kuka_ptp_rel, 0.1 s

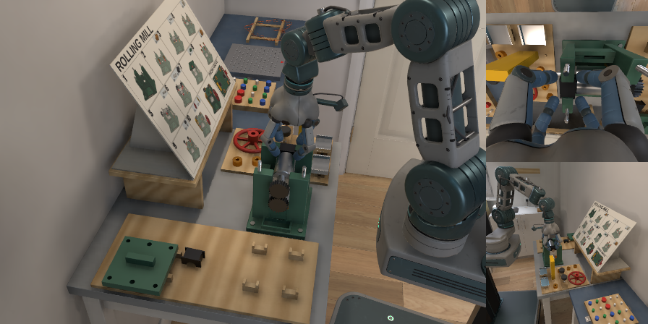R joints -84 111 15 110 1 50 -85, 416 -16 145, 8 -5 -100, 55 83 0, 51, tips 0 -35 157, 35 0 157, 0 35 157, -34 0 157. Torso joints 592. Base. Camera 156 875 849, 30 -71 -63, -92 -39 0

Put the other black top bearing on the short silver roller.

PTP_REL {A1 0.27, A2 -0.22, A3 -0.94, A4 -0.47, A5 0.02, A6 1.41, A7 -0.08}
GRIP(52.0)
